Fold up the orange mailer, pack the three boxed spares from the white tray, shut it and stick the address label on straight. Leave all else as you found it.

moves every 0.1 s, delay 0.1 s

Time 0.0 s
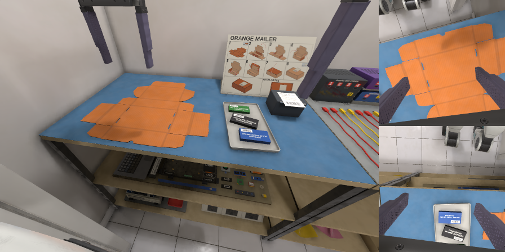C542 R564529298500600500404500528128e598478233 L455534355500600500404500528128e416487294

hold
R500498500 L500498500
R500492500e500492500 L500491500e500492500
R500483500e500483500 L500483500e500483500
R500477500e499479500 L500478500e501479500
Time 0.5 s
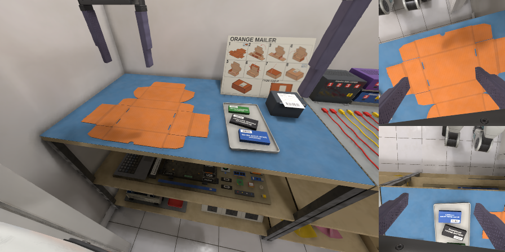C542 R564529298500600500404500528128e598478233 L455533355500600500404500528128e416487294

R500475500e499479500 L500476500e502479500
R500477500e499479500 L500477500e501479500
R500481500e500480500 L500480500e500480500
R500482500e501481500 L500481500e500481500
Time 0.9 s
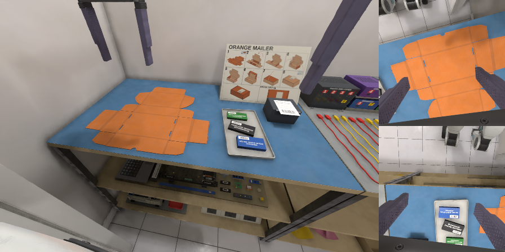C542 R564528298500600500404500528128e597477233 L455532355500600500404500528128e416487294

R500481500e500481500 L500481500e500481500
R500481500e500481500 L500482500e499481500
R500484500e501481500 L500484500e498481500
R500489500e502483500 L500489500e497483500
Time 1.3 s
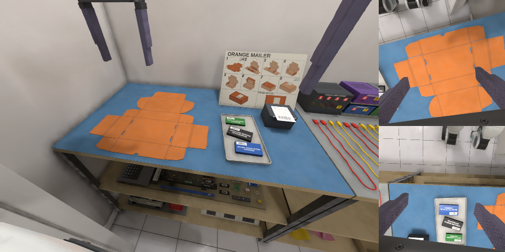C542 R564528298500600500404500528128e597478233 L455533355500600500404500528128e416487294

L500496500
hold
hold
hold
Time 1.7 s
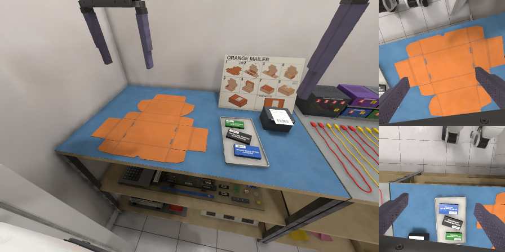C542 R564530298500600500404500528128e598478233 L455534355500600500404500528128e416487294

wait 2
L501501501
L503503503501501500500
L507506506502501500500
L511510509503502500500
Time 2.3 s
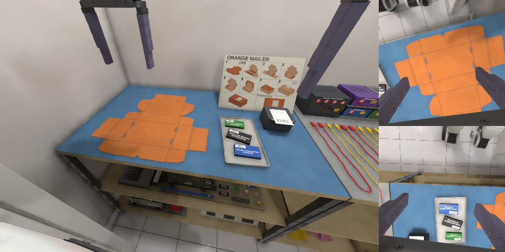C542 R564529298500600500404500528128e598478233 L457535356500600502404499529128e416488295

L514514512504502500500
L517517514505503500500
L521519515506504500500
L526521516507505499500e505509510
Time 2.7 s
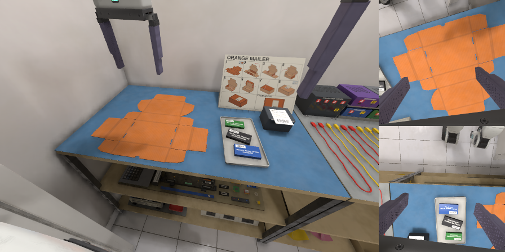C542 R564529298500600500404500528128e598478233 L464543362500600509406497533128e419490298

L531523517508506498500e505511511
L536526517509507497500e507512511
L542528516509509496500
L548530513510510494500
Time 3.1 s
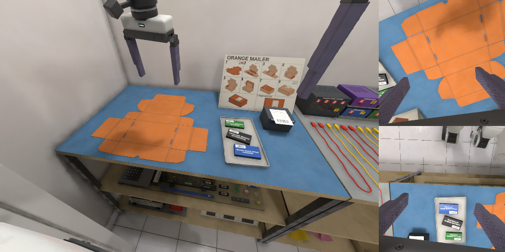C542 R564529298500600500404500528128e598478233 L478553369504598520409495542128e423495303

L554531509510511492500
L560530504509513491500
L566529498509514489500
L567527493509514486500e507522513
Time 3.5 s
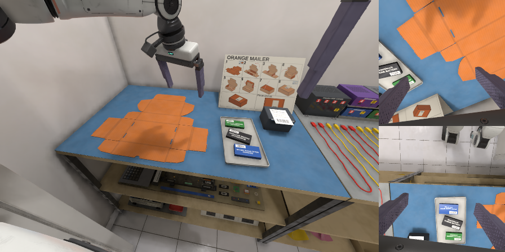C542 R564529298500600500404500528128e598478233 L507568371523592532420499559128e429502309

L557523493508511484500
L540519500508506483500
L523516509507502483500e488515504
L512515512506501483500e484513502
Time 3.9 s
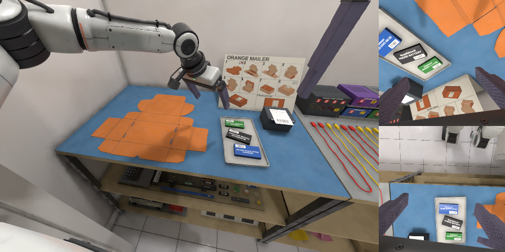C542 R564529298500600500404500528128e598478233 L525577371545581537427509568128e428510313

L508514508505501482500e482513501
L505514503504502482500e482512500
L501513501507506485500e485511500
L498506502517515492500e487504498
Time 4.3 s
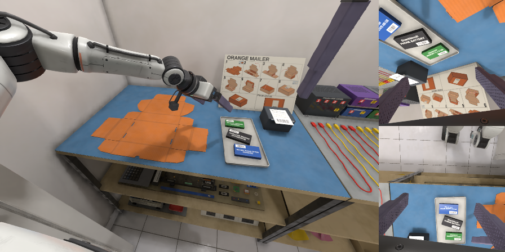C542 R564529298500600500404500528128e598478233 L528584373567561541435522573128e421516313

L497493501531525500500e490497496
L500479499542530504500e490495495
L506467498549532506500e492497496
L512459496554532507500e494499498
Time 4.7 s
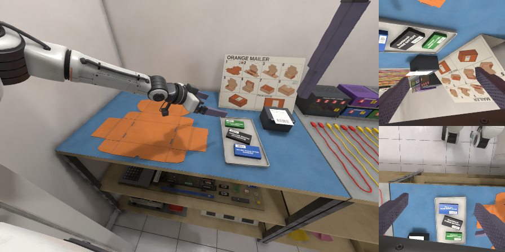C542 R564529298500600500404500528128e598478233 L528578373582543539468478592128e416514311

L514456494558532508500
L512459488560531508500
L508467482560530508500
L502477479560529509500
